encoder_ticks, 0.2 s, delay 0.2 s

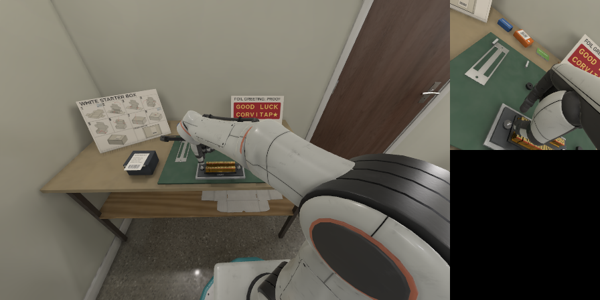R joints -32 -2 112 -46 50 42, 557 237 94, 1 0 -100, 100 -8 1, 7, tips 21 47 177, 22 87 178, 10 63 96, -14 57 86, -31 57 77. Torso joints 313. Base. Head -3 40. Camera 26 154 590, 77 -3 -64, -4 -100 0
1682,2023,3325,1530,2621,2527,7,21,47,177,22,87,178,10,63,96,-14,57,86,-31,57,77,313,0,0,2048,2019,2502

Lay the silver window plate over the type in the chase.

1685,2031,3313,1541,2623,2517,7,21,47,177,22,86,178,8,62,104,-14,58,91,-30,56,84,313,0,0,2048,2019,2502
